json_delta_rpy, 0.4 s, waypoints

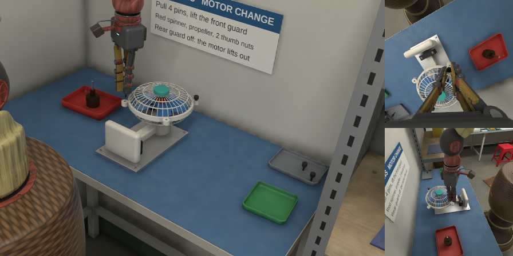R 498 173 959, 0 1 -100, 20 98 1, 11. Base. Camera -216 -705 1565, 63 56 -54, 70 -71 9

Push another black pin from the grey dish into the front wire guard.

{"arm": {"position": {"x": -0.9, "y": 0.3, "z": -6.4}, "rotation": {"roll": 0.6, "pitch": 0.3, "yaw": 0.0}, "grip": 0.00}}
